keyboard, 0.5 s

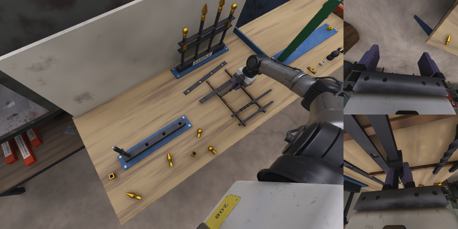R 366 785 481, -23 96 -15, 55 0 -83, 15. L -428 577 -280, 0 100 0, 71 0 71, 94. Base. Head -45 69. Camera 850, 0 93 37, 100 0 0

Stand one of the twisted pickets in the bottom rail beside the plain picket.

R> a16 r16 s6 i4 q3 l2 x15
